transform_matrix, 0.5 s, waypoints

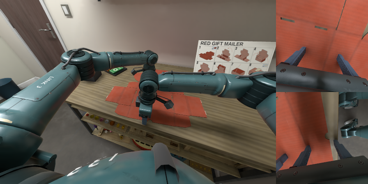R 371 35 15, 6 1 -100, -100 -1 -6, 70. L 557 52 15, 0 -1 -100, 100 -1 0, 95. Base. Head 12 42. Camera 109 17 400, 73 16 -67, 21 -98 0
right matrix: 0.007 -0.998 0.065 0.371 -1.000 -0.007 0.008 0.035 -0.008 -0.065 -0.998 0.015; gripper: 0.070
left matrix: 0.008 1.000 0.001 0.557 1.000 -0.008 -0.005 0.052 -0.005 0.001 -1.000 0.015; gripper: 0.095
base: 0.000 0.000 0.000
head: 0.211 0.734

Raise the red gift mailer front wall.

right matrix: 0.008 -0.997 0.076 0.386 -1.000 -0.007 0.009 0.035 -0.008 -0.076 -0.997 0.015
left matrix: 0.008 1.000 -0.003 0.557 1.000 -0.008 -0.003 0.053 -0.003 -0.003 -1.000 -0.002; gripper: 0.096
base: -0.001 0.000 0.000
head: 0.204 0.717
